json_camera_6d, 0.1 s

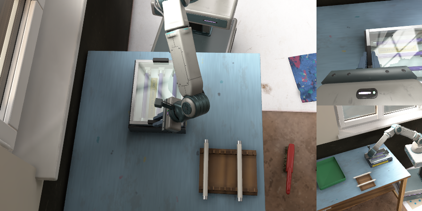R -5 57 1383, -54 26 80, 7 -93 35, 13. Camera 1381, -9 -38 -92
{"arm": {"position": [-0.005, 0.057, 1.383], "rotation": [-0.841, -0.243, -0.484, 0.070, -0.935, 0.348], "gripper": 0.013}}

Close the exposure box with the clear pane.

{"arm": {"position": [-0.004, 0.060, 1.389], "rotation": [-0.840, -0.236, -0.488, 0.069, -0.939, 0.336], "gripper": 0.000}}
